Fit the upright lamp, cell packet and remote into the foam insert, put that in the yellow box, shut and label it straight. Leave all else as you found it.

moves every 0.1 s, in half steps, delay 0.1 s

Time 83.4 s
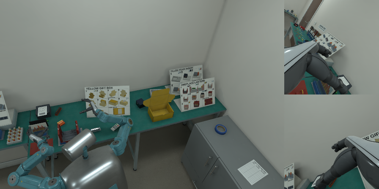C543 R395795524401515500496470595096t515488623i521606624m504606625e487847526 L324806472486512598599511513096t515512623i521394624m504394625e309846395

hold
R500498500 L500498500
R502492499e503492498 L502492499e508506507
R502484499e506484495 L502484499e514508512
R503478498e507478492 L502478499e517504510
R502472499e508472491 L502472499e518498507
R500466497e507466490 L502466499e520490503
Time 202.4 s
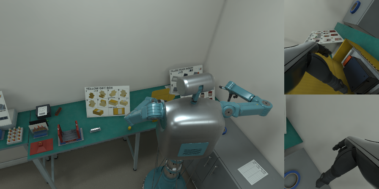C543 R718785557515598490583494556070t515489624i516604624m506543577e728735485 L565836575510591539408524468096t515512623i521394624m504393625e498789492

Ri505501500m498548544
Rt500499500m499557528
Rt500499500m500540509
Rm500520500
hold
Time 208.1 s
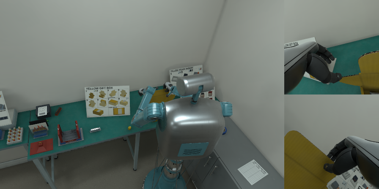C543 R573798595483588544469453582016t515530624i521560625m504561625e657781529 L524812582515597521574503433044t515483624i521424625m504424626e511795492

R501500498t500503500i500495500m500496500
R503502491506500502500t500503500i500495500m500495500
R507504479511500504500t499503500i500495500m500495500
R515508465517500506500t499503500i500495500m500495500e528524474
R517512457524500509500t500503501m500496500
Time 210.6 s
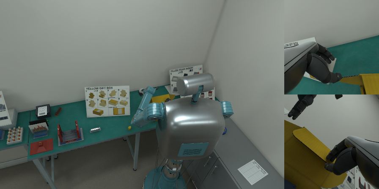C543 R578827580469550581483413546013t514532623i521559626m506561625e661799504 L524812582515597521574503433044t515483624i521424625m504424626e511795492

Rt500488501m498516498
R504490495494500498500t500494501i500505501m498512499
R507468481487500495500
R511444476477500492500i500499500m500499501e549500488
R510422478470502489500m501495502e547494498
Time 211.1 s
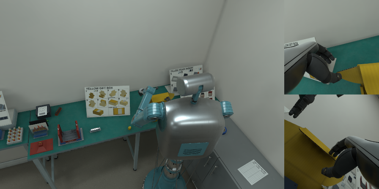C543 R578826580470552580482414548049t515517625i521578626m503582624e662799504 L524812582515597521574503433044t515483624i521424625m504424626e511795492

R514410490466500488500i501498500e541484517
R525410507465498485500m500496501e534472540
R535422521464500489500i500499500m500498500e528464553
R539440529464504493500e520462552
R539462533464510500500e510468542
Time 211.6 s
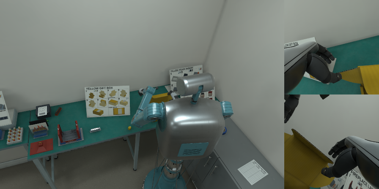C543 R585806578477576561474435572044t515517625i521576626m504577626e672793510 L524812582515597521574503433044t515483624i521424625m504424626e511795492

R540482536466516505500i500501500e502478530
R538494537467520509500e498484523
R537496539468522512500e496484522
R532498541468522512500
R525504547469522510500
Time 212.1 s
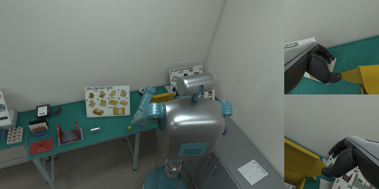C543 R595801587479590538488459591045t515517625i521576625m504576625e673787519 L524812582515597521574503433044t515483624i521424625m504424626e511795492

R512512555469522510500
R496522564469522510500
R484528569471520511500 L506502502
R480532567473518511500 L517504506
R484536550480514508500 L523506508
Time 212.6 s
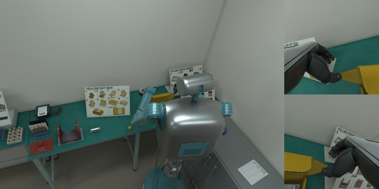C543 R596805601475596515510487599045t515517625i521576625m504576625e663783527 L524812582515597521574503433044t515483624i521424625m504424626e511795492

R493542525490508503500 L523506508
R497534508 L517504506
R500516500
hold
hold
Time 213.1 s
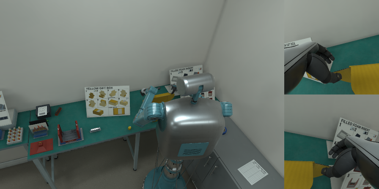C543 R594813608472596507516498599045t515517625i521576625m504576625e655781529 L529813584514597521574503433044t515483624i521424625m504424626e515795494

R503522499501498498500t500504500i500497500m500496500 L501520498503498499500t500497500i500503500m500504500
R505544498499498496500t500510500i500491500m500491500 L501542496503496497500t500491500i500508500m500510500
R503556497t500513500i500488500m500488500e501510492 L502554494502494494500t500488500i500511500m500513500
R501552496499504502500t500512500i500488500m500488500 L501550496502494494500t500489500i500511500m500513500
R503536499497516509500t500512500i500488500m500488500 L499538497503486491500t500489500i500511500
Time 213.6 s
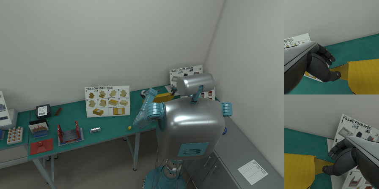C543 R595821607474596507515497599029t515525625i521569625m504568626e655782528 L529820583516596522576503435029t515475624i521431625m504433626e516797490

R503520499494526517500t501508498i500495499m500497499 L499520497506474483500t500491500i500507500m500506499e515508488
R503510497493530521500t502519493i499488496m500493497 L498510495507468479500t500497500i500505500e512504491
R506504496493532521500t502520492i499488495m500494497 L498504493507468479500i500501500m500501500e500502494
R507502492493532521500t502521491i499488495m500491496 L500502489507468479500t501490496i500506498m500505498e496502492
R509502488493532521500t504523489i500490495m501488495 L503502486507468479500t502480492i499512495m500508497e493502491
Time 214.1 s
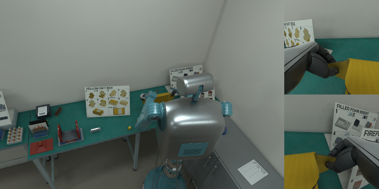C543 R595826607462592509536506593003t515539623i520552623m504560625e653786524 L529826583524592532588493452010t515466625i521441625m504441626e518799487

R510502484493532521500t504524489 L506502483507470479500t502487495i499507497m500506497e501506485
R511502483494532521500i500491496m501488495 L507502481509470480500m500507497e504508484
R509502480494532521500i499491496e504518476 L509502480509470480500t503487495i500502499m500508496e504508484
R506502479494532521500t506521491i499493497e512512483 L513502481509470480500t504483494i500504498m500509496e508508484
R504502478494528521500t506519492i499494498e514510486 L514500484509474482500t505480492i500506498m500510496e507506486
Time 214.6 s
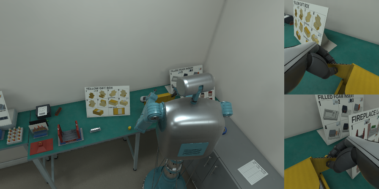C543 R596826603448584516558521579000t513540622i521550622m505560625e653791519 L531826579530583547595479477003t513463623i520449622m504441625e518801484

R500502477494522521500t507518493i499495498m499489496e514510486 L516500485509480482500t506479492i500505498e502504488
R495500477496514518500t507516494i499496498m499490496e513508488 L517500487507486486500i500506498m501511496e503504486
R493500478498508512500t507514495i499497499m500492497e512506490 L521500488506492489500t506481493i500505498e507504488
R488500479499502508500t506513495i500498499m500494498e509508488 L524498492506498496500t505484494i499504499e510506489
R483500477502498507500t506512496i500498499e505510487 L526498492505504498500t504487496i499503499m500507498e508504490
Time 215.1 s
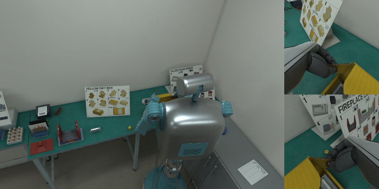C543 R595826597439576524567533567000t514539623i520550622m504558624e657793515 L535826575532575557594467491000t514461623i521450622m504442625e519802480

R480500480503494503500t505510497i500498499 L527498497504506499500t503490496i499502499e502502494
R480500484504494501500t504509497m500496499 L525500501504506499500t503492498i500501500m500504499e494498500
R483500488504492501500i500496498 L521500501504508501500t502495498i501500500m500502499
R486500491504492499500t502508497m500498499 L515500501501508503500t501497499m500501500
R491500495503494499500t501507497 L510500502501506503500t500499499i500501500m500500499
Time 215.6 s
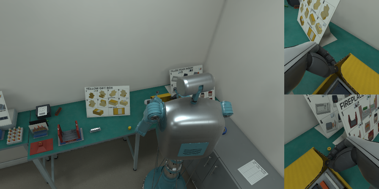C543 R591826593436573523563533570000t517540623i521555624m504556624e658795513 L541825575534573559594468486001t517461624i521446624m504445625e519802479

Rt500508497i499492497 Li500501500m500499500
Rt500509497i499490497 Lt499498499
Rt500511496i499489496 Lt499495499i500505498m500502500
R494500498500496500500t500509497i499492497 L503500503500504500500m500502499
R496502499503492497500t500503499i500497499m500499500 L501502503501510504500t500498500i500502500m500501500
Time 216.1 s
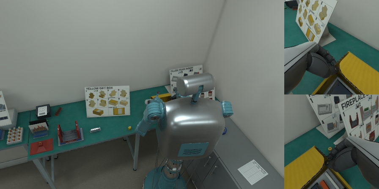C543 R591826592436574523562531572001t517540623i521555624m504555623e658795512 L542825575534573559594469484002t517462624i521445624m504445625e519802479

R498502499506486496500t500499500i500501500m500501500 L501502503501516509500t500501500i500499500m500499500
R502504501506482494500t500499500i501502500m500502500 L499504504500518511500t500502499i500498500m500497500
R503502503507480492500t500498500i500502500m500503500 L496504505500520511500t500502499i500498500m500496500
R514496514510476489500t500498500i500502500m500503501 L483496505503526516500t500503500i500497500m500496500
R523484523515470488500t500493500i500506500m500507501 L467482503504530518500t500506500i500494500m500493500
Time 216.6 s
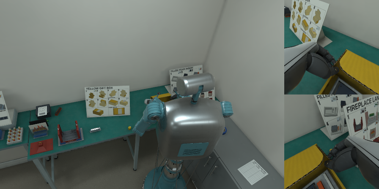C543 R592826593438576519553523581006t518538623i521558624m504557624e661794513 L541826575536576554593477470007t517465623i521442624m504442624e515801478

R528462534516466486500t499487501i500515501m500513501 L457462508503534520500t499512501i500486501m500488501
R528446540516466486500t498483501i500521501m500516501 L454446515503534520500t499516501i499480500m500484501e425464513
R524450547516466486500t498486501i500513501 L452450521503534520500t499512501i500486501
R520466550516466486500i500504500 L453466525503534520500t499507500i500494500m500493500
R518486549516466486500 L454488526503534520500i500501500
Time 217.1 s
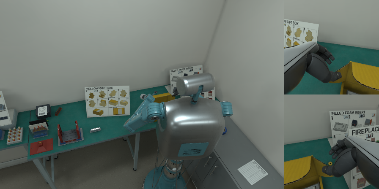C543 R598816602443581512527505596042t516520625i521578625m504575625e671786521 L530816578537581545582495442042t516481625i521422625m504425625e498794480

R515508541516466486500m500501500 L461508524503534520500
R506530525518466485500 L479530518503534520500i500501500
R497542508518466485500 L499542508505534521500
R489536490516468486500e509490505 L517538500505534521500
R482524479516468486500 L528526493503532520500
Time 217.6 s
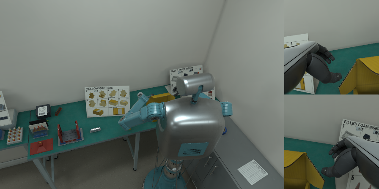C543 R600822609451587508496489599044t515518625i521576625m504576625e673780526 L524821582533587537559512420043t515482624i521424625m504424625e488787480

R475510468516466486500 L539510491503532522500
R467502461516466486500 L548500490503534522500t500501500
R460498462516466486500t500499500 L553496494503534520500
R458498468516468486500 L553498500504532518500e500490523
R461498478509480493500 L544498507502520511500
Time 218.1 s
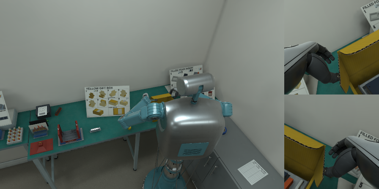C543 R593823600461592508464477591044t515518625i521576625m504576625e676778527 L535823580526592531529523407043t515482624i521424625m504424625e487786482

R469500485 L531500509
R485504484502500501500 L522504497504500499500t501501501
R498510476508500503500 L517510483508500501500
R510514467511500506500 L516514467512500502500t502500501
R514518460514500507500t502500499 L514518460516500504500
